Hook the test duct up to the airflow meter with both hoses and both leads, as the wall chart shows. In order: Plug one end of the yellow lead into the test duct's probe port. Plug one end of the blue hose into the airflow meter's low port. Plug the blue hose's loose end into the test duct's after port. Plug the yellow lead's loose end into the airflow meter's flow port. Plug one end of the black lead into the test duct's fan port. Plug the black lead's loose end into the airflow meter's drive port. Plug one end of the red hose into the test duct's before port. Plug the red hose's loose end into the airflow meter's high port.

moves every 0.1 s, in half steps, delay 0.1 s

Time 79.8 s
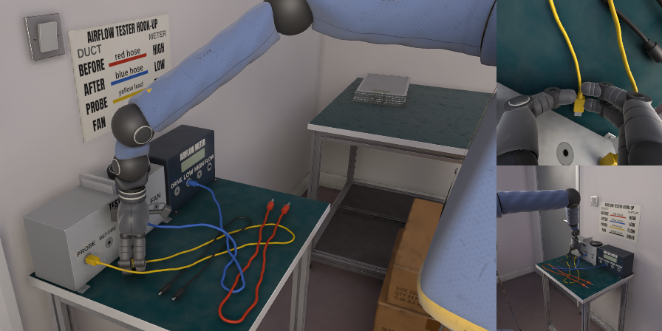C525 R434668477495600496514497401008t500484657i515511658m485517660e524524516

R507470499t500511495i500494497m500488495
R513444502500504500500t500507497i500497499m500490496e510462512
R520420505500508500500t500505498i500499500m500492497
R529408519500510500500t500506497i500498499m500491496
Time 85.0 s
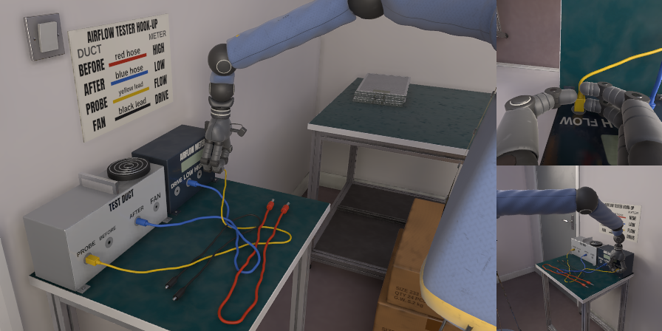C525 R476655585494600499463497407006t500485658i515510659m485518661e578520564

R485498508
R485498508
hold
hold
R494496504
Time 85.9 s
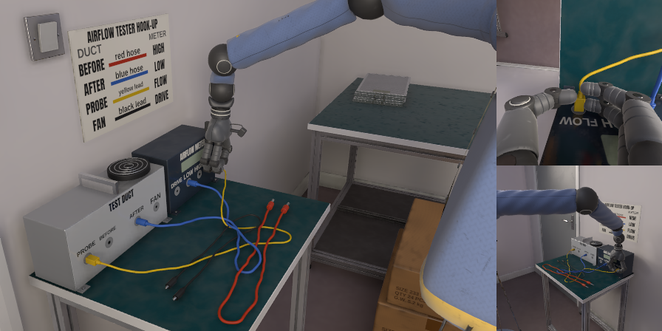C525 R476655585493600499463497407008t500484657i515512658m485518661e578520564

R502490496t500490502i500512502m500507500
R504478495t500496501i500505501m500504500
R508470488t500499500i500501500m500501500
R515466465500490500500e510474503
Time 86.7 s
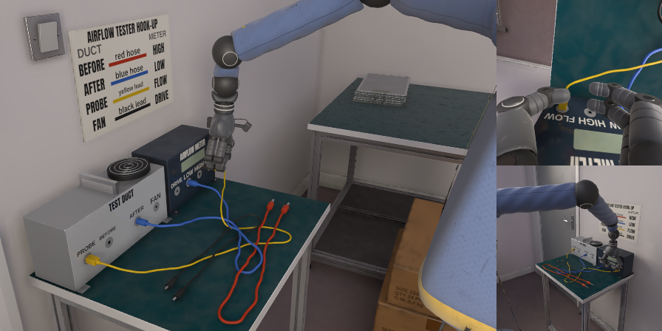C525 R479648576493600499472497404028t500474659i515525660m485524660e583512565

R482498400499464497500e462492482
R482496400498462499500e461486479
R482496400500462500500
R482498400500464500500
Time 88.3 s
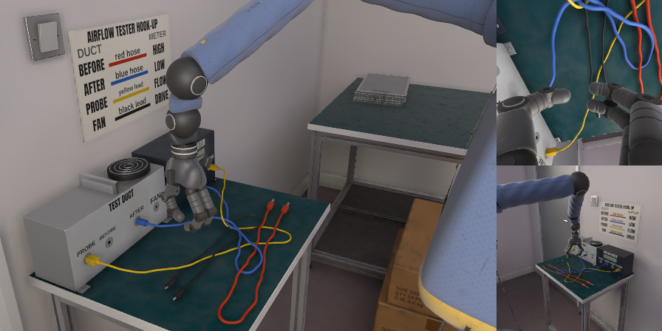C525 R464647490498600495574498433027t500474659i515525660m485524660e545502538

R481500402498464499500e447502441
R483506407500466500500e450506442
R485512417500472500500e454510444
R490516444499482502500
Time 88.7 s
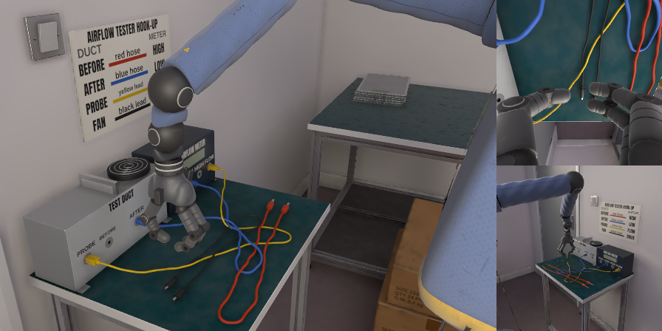C525 R459648467501600494591497459027t500474659i515525660m485524660e533501524

R494516471499492502500
R500510491
R502502496500500500500
R501498498
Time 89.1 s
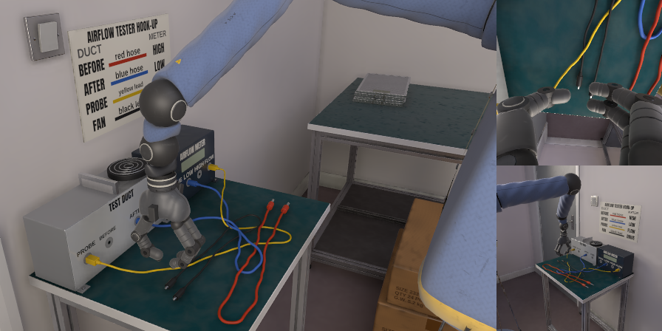C525 R457652459501600494594497467027t500474659i515525660m485524660e529503519

hold
R501500498500498500500
R504512502500496500500t500502498i500498499m500498499
R508526506500494500500t500500499i500499500m500499500
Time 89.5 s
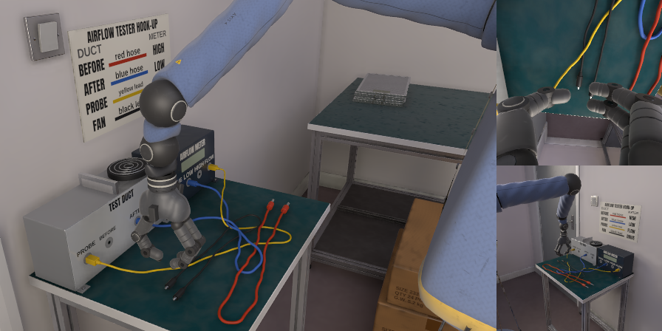C525 R458652459501600494595497467027t500474659i515525660m485524660e529504519

R510544512500492500500t500502499i500498499m500499499
R512554512500490500500t500500501i500499500m500500501
R509550509
R506540501i500500501
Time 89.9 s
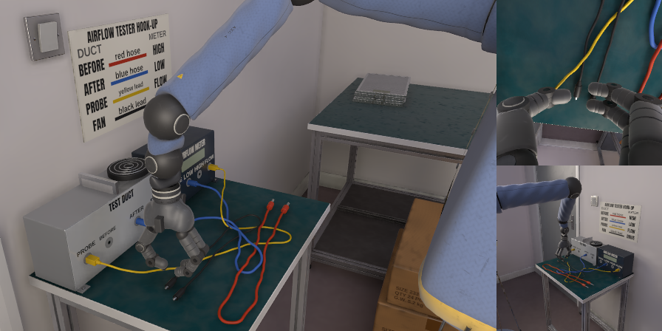C525 R459661462501600494596497473025t500476658i515523660m485523660e528509520

R502528496
R499520497
R501512498
hold
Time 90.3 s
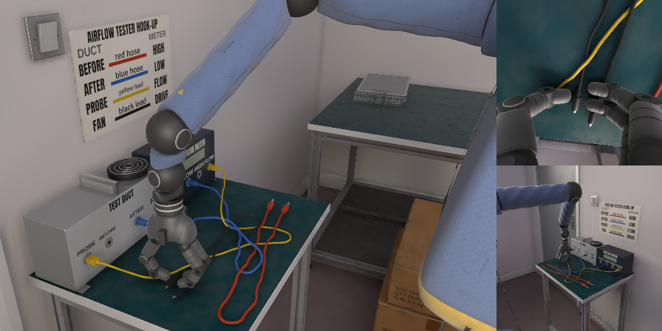C525 R460668462501600494596497474025t500475659i515523660m485523660e528515520

Rm500501500
hold
hold
Ri500501500
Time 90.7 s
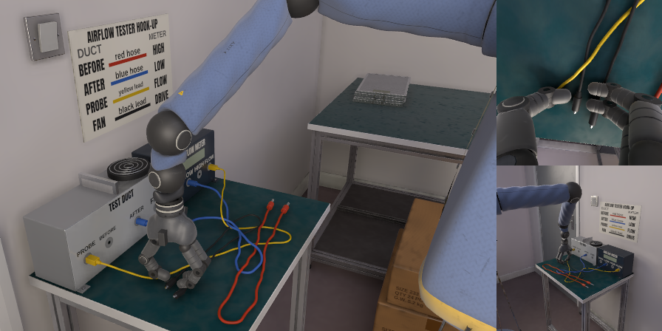C525 R460668462501600494596497474025t500475658i515523660m485523660e528515520

Rt500504500i500496500m500496500e497502496
R502500496t500505500i500495500
R502496496m500495500
Rt500499500i500495500m500495500
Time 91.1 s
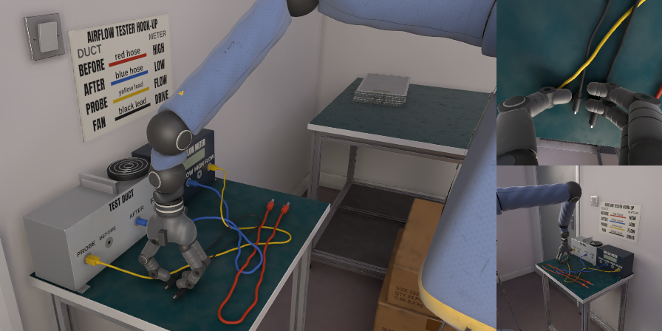C525 R460668462501600494596498474021t500477659i515521660m485521660e527514519

Ri500495500m500495500
Ri500495500m500495500
Ri500495500m500495500
Ri500495500m500495500
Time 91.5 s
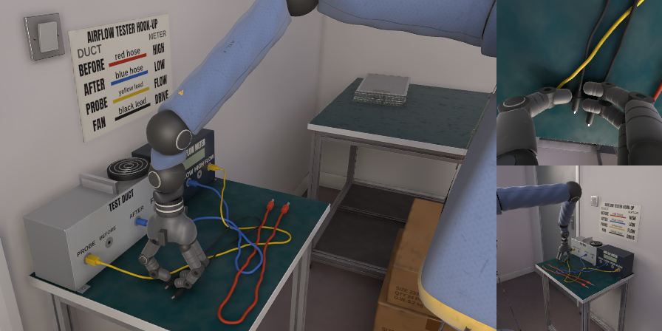C525 R460668462501600494596497474016t500476659i515515660m485515660e527514519

Ri500495500m500495500
Ri500495500m500495500
Ri500495500m500495500
Ri500495500m500495500
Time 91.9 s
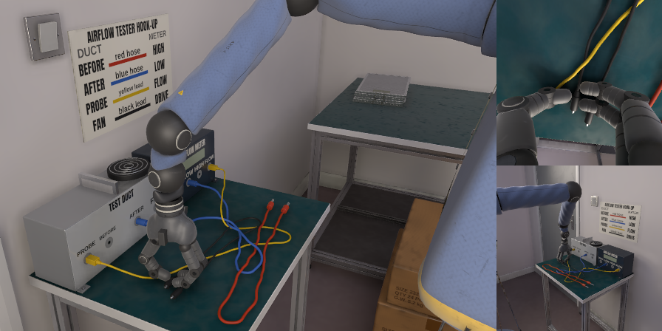C525 R460668462501600494596497474011t500476659i515509660m485510660e527514519

Ri500495500m500495500
Rt500504500i500499500m500499500
Rt500510497i500496497m500496498
Rt500515494i500492495m500492495
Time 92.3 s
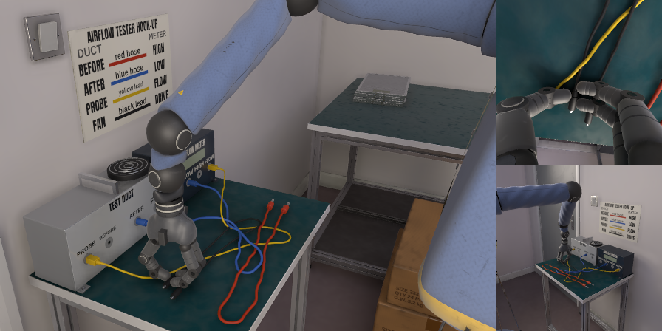C525 R460668462501600494596497474007t500476659i515505661m485506660e527514519

Rt500518491i500488493m500488493
Rt500516492
hold
Rt500515492
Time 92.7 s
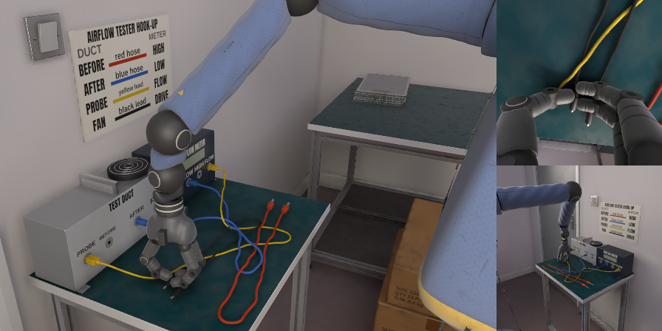C525 R460668462501600494596497474002t500481658i515504660m485507660e527514519

Ri500489494m500487493
Rt500516492
R500490500
R500476504500502500500
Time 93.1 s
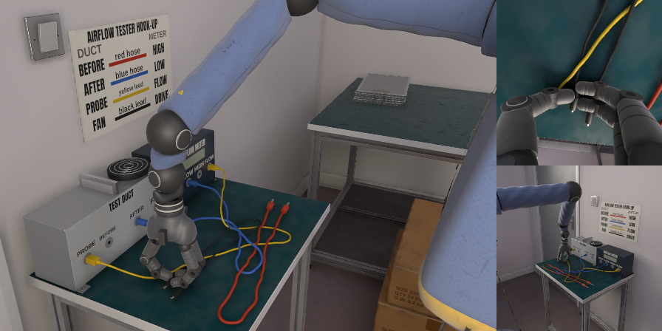C525 R460668462501600494596497474002t500481659i515504660m485507661e527514519

R499456511502518501500t500516491i500488492m500486492
R499438520503538499500
R499432533503552499500
R500440547501560498500e533484538
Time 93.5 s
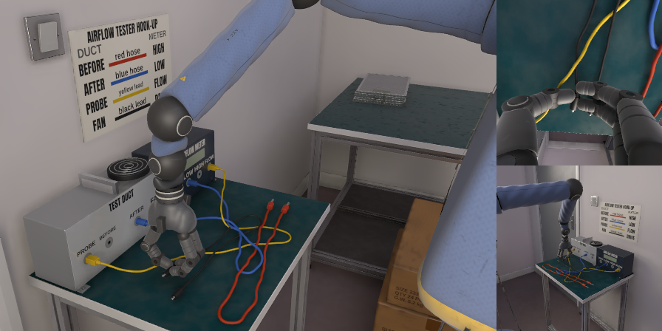C525 R460659465500600495592498460001t500482659i515504661m485507661e531509523

R500454560501562498500e537490543
R498468568502562496500
R499482575502564496500
R498492577504564497500
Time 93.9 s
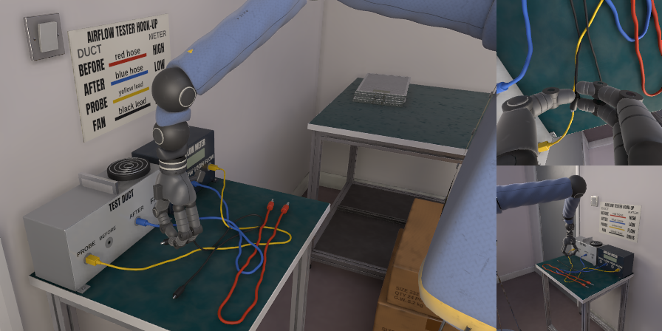C525 R460649478499600495564497423001t500482659i515504661m485507661e539507533

R500498578504562497500
R498500577501562498500e529524532
R494502577501564498500e526528528
R488508574501562498500e517534520
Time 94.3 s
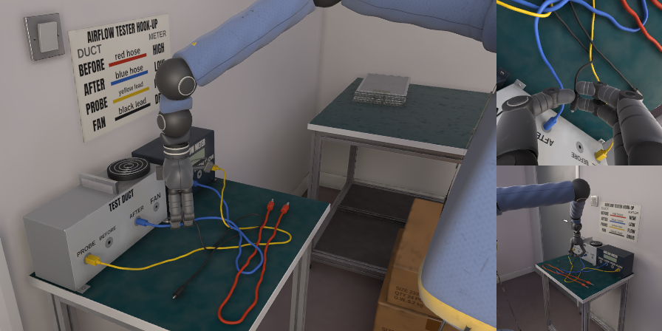C525 R459648496499600496521496402001t500482659i515504661m485507661e547511541

R481516566501558498500e508536511
R472520557501554498500
R473520538501538498500
R478516518503520499500
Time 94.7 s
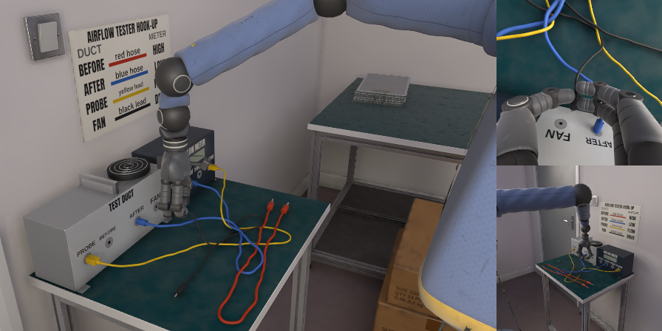C525 R455652511499600496476496403001t500482659i515504661m485507661e549518544

R488508507502508501500
hold
R501498498
hold
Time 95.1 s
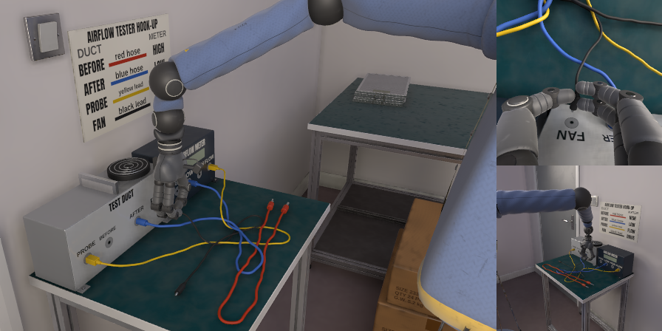C525 R452655514499600496466496406001t500482659i515504661m485507661e548522543

hold
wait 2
R500496496
hold
hold
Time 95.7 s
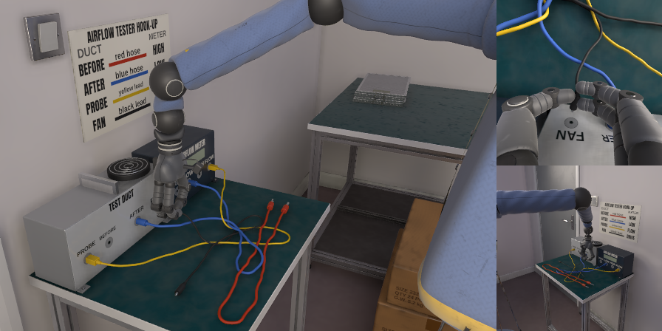C525 R452655514499600496467496406001t500482659i515504661m485507661e548522543

hold
R495498502502498501500
R487496505502496501500
R483496507501494503500
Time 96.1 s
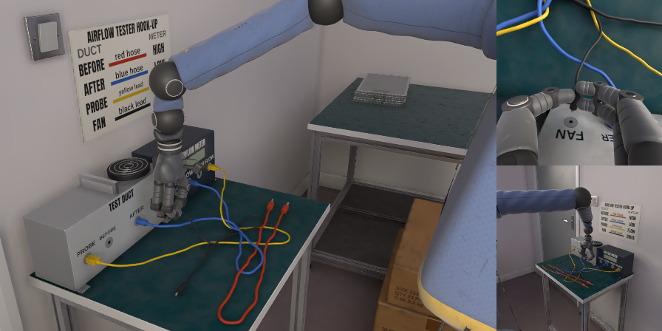C525 R451655514499600497467496406001t500482659i515504661m485507661e548522543

R481496506501494503500
R483498507502496501500
R484498506502498501500
R484498506503500504500
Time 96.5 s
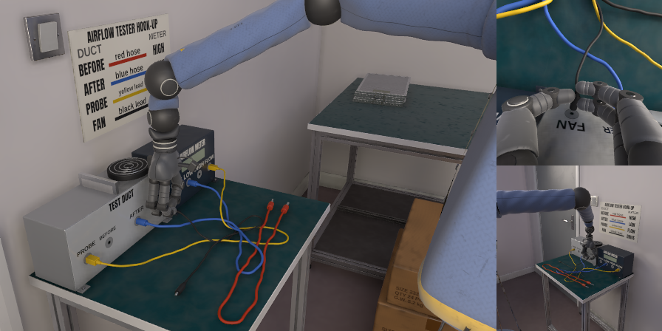C525 R447654517498600497471497404001t500482659i515504661m485507661e546522541

R483496507502500505500
R482496509
R482498509501500503500
R484498506
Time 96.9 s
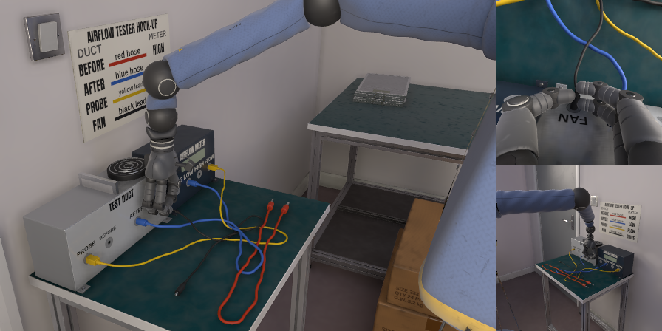C525 R445654518496600498471497404001t500482659i515504661m485507662e545522540

hold
hold
R492498503t500514492i500491493m500487492
R500496500t500506496i500502497m500499496
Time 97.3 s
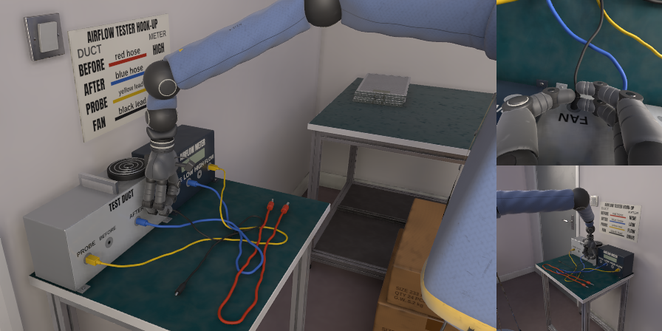C525 R445654518495600498471497404001t500482659i515504660m485508662e545523540

R502498501t500497499i500514500m500510499
R501498503t500493501i500518501m500510499
R500494500t500492502i500518500m500513499
R504490497t500495500i500511500m500510500
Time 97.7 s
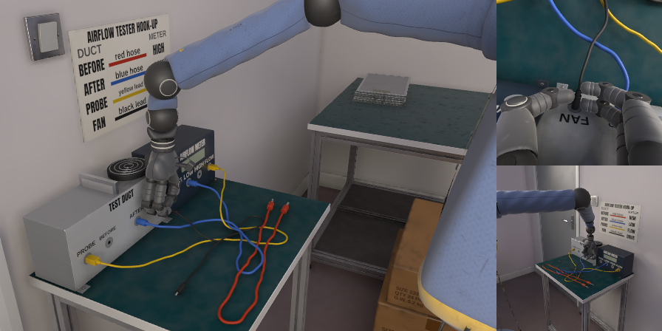C525 R445655519495600498471497404012t500480658i515514660m485514660e546522541

R505480494i500504499m500506500
R510470489500496500500t500500499i500499500e502482501
R523466471500482500500e505468503
R536468449500464500500i500499500
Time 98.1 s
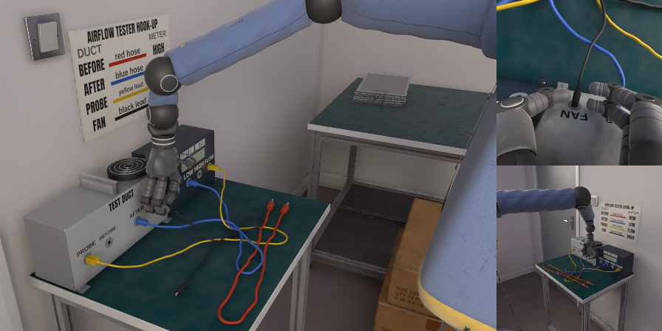C525 R446651518495600498472497404027t500475658i515524660m485523660e547519542

R538480427500448500500
R530488417500438500500
R522496409498434499500
R521498408498434499500e472478471
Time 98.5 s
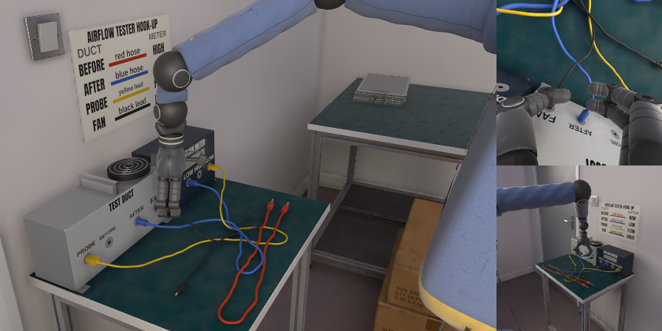C525 R452647506495600497502497400026t500475659i515523660m485523660e548512542

R520496409500434500500
R518496409500434500500
R518498409498434499500
R518496409498434499500e464478456
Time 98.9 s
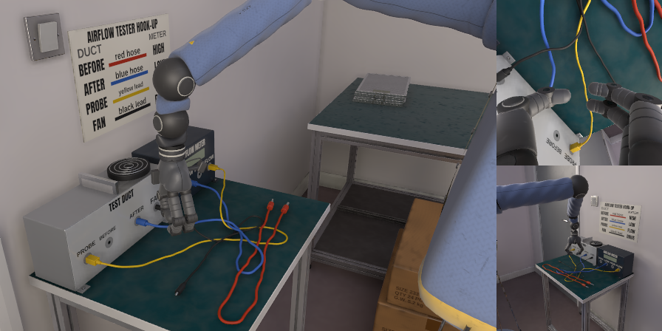C525 R457647484497600496556498417026t500475659i515523660m485523660e542506535

R520498409498434499500e462476450
R518502409498434499500
R517506415500440500500
R515512425500446500500
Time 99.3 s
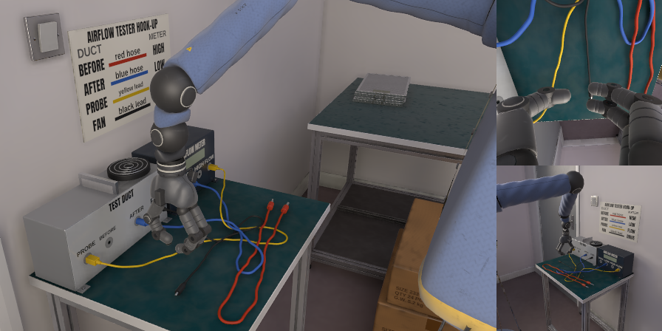C525 R461647465500600494589497455026t500475659i515523660m485523660e534501525

R509518449498464499500
R507520472498484499500
R503514488499494502500
hold
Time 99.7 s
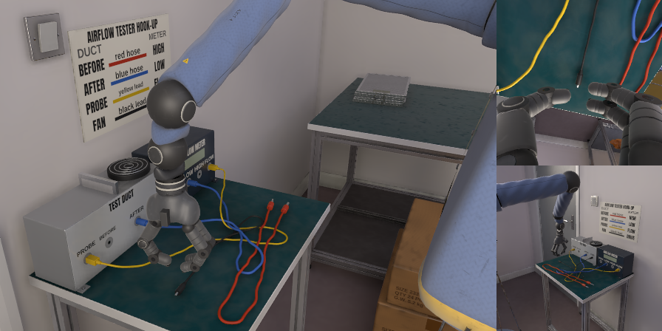C525 R464651453502600495598497481026t500475659i515523660m485523660e528501517

hold
hold
R503510504500502500500
R505526512501504498500
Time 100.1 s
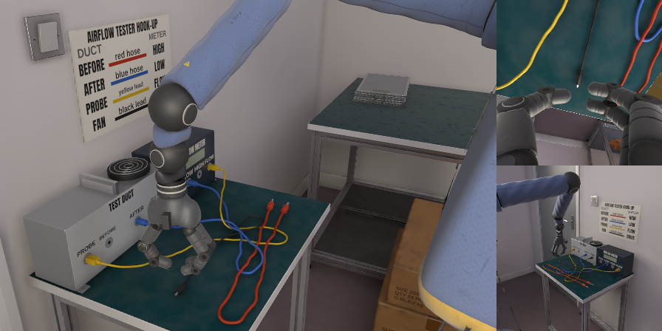C525 R464652453501600494598498482026t500475659i515523660m485523660e528501517

R506544519500508500500e500532509
R508552520500508500500
R507550512
R503540504500502500500
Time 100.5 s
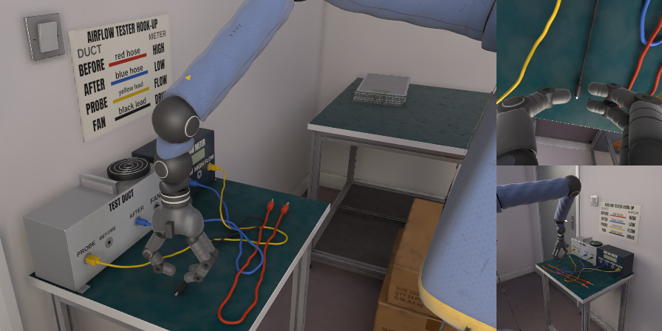C525 R465661457502600494597497478026t500475659i515523660m485523660e528507519

R501530498
R499522497
R499510497
R502502496
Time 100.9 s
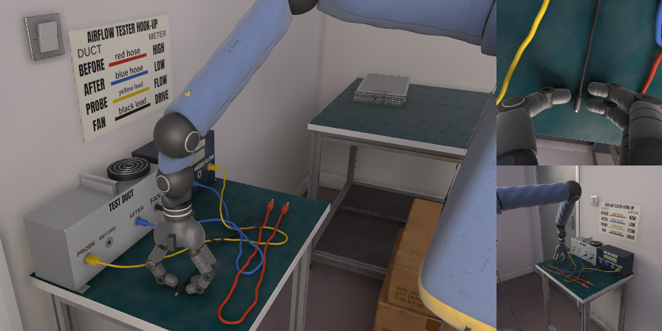C525 R465668457502600494597497477026t500475658i515523660m485523660e527513519

Rt500500501
hold
Rt500503501i500496501m500496500
R503498499t500504500m500495500
R504496500503500499500i500495500
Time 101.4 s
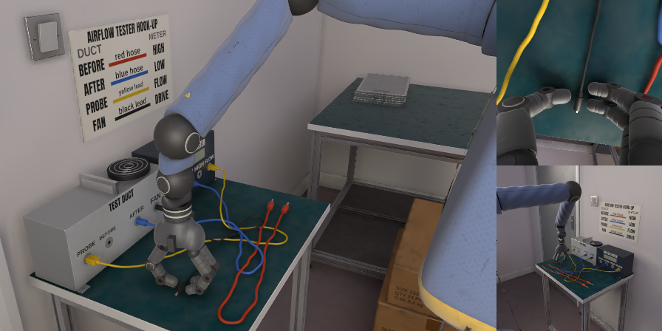C525 R465668457501600494597497477024t500476658i515523660m485523660e527513519

R503496499t500504500i500495500m500495500
Ri500495500m500495500
Rt500503500i500495500m500495500
Rt500503500i500495500m500495500
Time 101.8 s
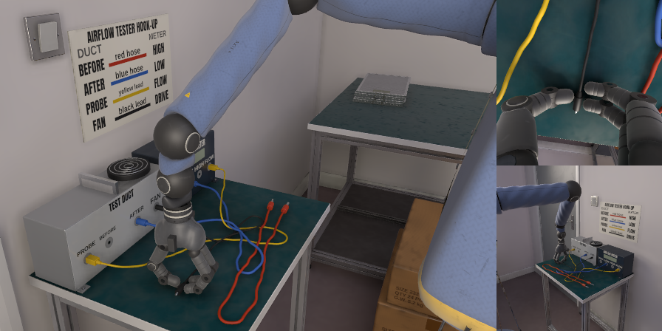C525 R465668458502600495597497477014t500480658i515517660m485517660e527513519

Rt500504500i500495500m500495500
Rt500504500i500495500m500495500
Rt500499500i500495500m500501500
Ri500494500
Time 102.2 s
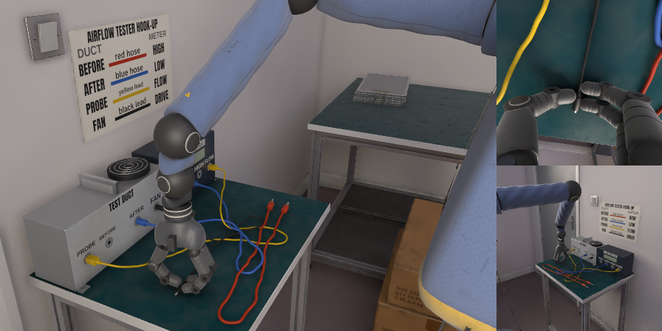C525 R465668458502600495597497477007t500483659i515512660m485512660e527513519

Ri500494499m500501499
Ri500494499
Rt500504499i500498498m500498499
Rt500507497i500496497m500495498
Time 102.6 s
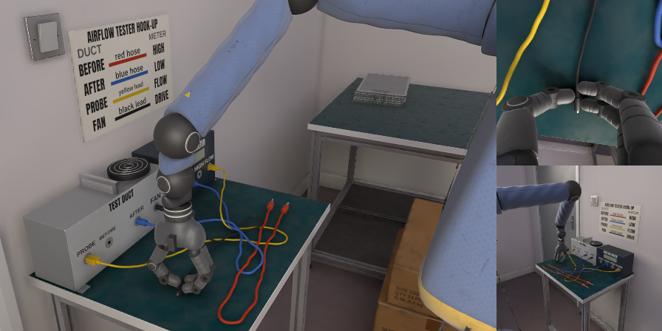C525 R465668458502600495597497477006t500481659i515506661m485514660e527513519

Rt500508497m500494498
Rt500507496i500495497
R501496498t500507496m500494497
R500486500t500507496m500493497
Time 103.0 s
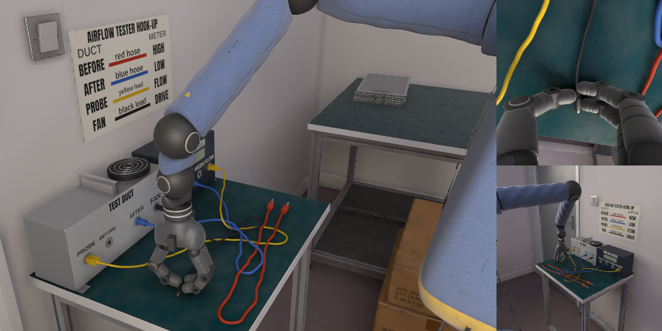C525 R465668458502600495597497477003t500484658i515506660m485513660e527513519

R499472502502504501500t500507497i500494497
R499446506503518499500
R500422513501534498500t500508496m500492496e523460522
R502412528501546498500t500509496i500494497m500491496e534454535
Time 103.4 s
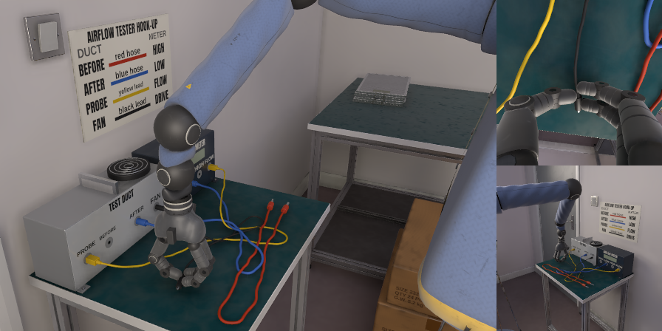C525 R465664458501600496596498474002t500484658i515505660m485513660e529509520

R500416547501554498500t500510495i500493496m500490495
R501436567501556498500i500492495
R501458585501556498500t500511494m500489495
R500480596501556498500i500492495
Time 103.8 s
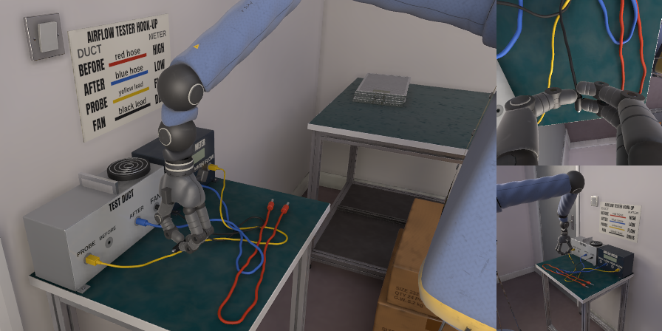C525 R465646467500600496581497441002t500485658i515505660m485513661e538501530

R499492598503556499500t500512494i500491495m500488494e543514548
R501498598503554499500t500512493e540514542
R501498598501554498500e542520543
R501498598501556498500t500513492i500490494m500486493e541522540
